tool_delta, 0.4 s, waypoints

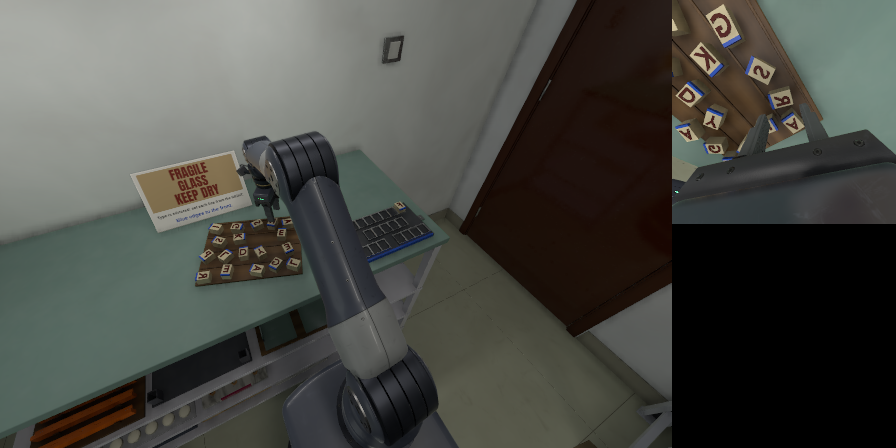R -202 597 613, 0 100 0, 14 0 99, 46. Base. Head -26 47. Camera 1522, 0 73 68, 100 0 0

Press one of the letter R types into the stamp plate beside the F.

R514494512500500503500 B500500500 E501500
